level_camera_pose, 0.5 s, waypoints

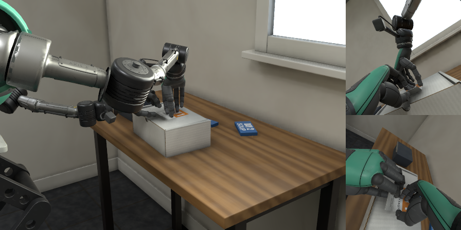R -19 413 1205, 5 99 -10, -15 11 98, 30, tips 15 24 124, 22 68 125, 4 70 125, -12 70 122, -28 72 109. L -68 400 1197, 73 57 39, -44 82 -37, 16, tips 15 -31 125, 21 -62 126, 4 -63 125, -13 -63 122, -28 -64 109. Base. Camera 1298, -1 33 94, 100 2 0
R495603551505599490485511598030t500500500i500500500m500500500r500500500l500500500 L483600549573557539456582463016t500500500i500500500m500500500r500500500l500500500 B500500500

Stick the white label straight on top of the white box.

R495606551505599488484512598035i500508501m501501501l500501500 L480600548573556539456582464016t500499499i500501499
